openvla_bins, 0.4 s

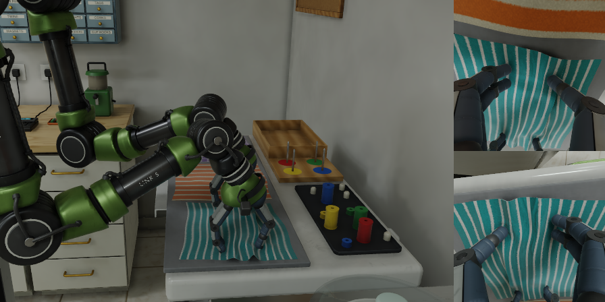R 28 187 912, -4 94 33, -99 -1 -11, 61, tips 0 -40 146, 12 39 146, -12 39 146. L 19 129 1073, -5 94 33, 99 1 11, 50, tips 0 34 145, 12 -33 146, -12 -33 147. Base. Camera 513, 2 -94 -34

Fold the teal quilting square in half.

128 128 128 128 128 128 84 128 141 127 128 122 128 128 122 128 128 128 128 128 128 128 75 128 119 127 128 131 127 128 132 128 128 128 128
